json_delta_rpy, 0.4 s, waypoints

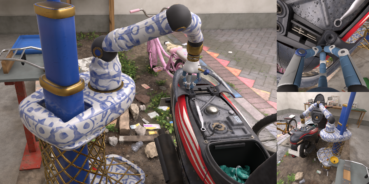R 437 -219 52, 0 0 -100, -76 65 1, 8, tips 0 -12 146, 10 6 146, -10 6 145. Base. Camera -696 -799 705, 68 55 -49, 64 -77 3

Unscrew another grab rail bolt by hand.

{"arm": {"position": {"x": 0.0, "y": -0.1, "z": 1.1}, "rotation": {"roll": 0.0, "pitch": 0.0, "yaw": -0.1}, "grip": 0.13, "thumb": {"thumb_x": 0.0, "thumb_y": -4.8, "thumb_z": 0.3}, "index": {"index_x": 5.0, "index_y": 2.6, "index_z": 0.6}, "middle": {"middle_x": -4.3, "middle_y": 2.4, "middle_z": 0.7}}}
